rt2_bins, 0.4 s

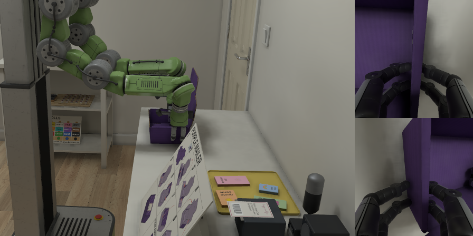R 508 -114 35, -2 38 -93, -5 92 38, 9, tips 18 -14 143, 18 11 143, -18 11 144, -18 -12 143. L 493 111 13, 1 0 -100, -10 100 0, 7, tips 18 12 144, 18 -11 142, -18 -11 142, -18 11 144. Base. Camera 473 -1681 689, 2 94 -34, 100 0 5

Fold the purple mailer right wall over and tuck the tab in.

0 128 128 128 128 128 128 234 128 127 128 128 129 129 128 130 129 128 125 129 132 127 135 127 126 128 233 128 132 128 128 126 127 128 125 128 128 134 128 128 128 128
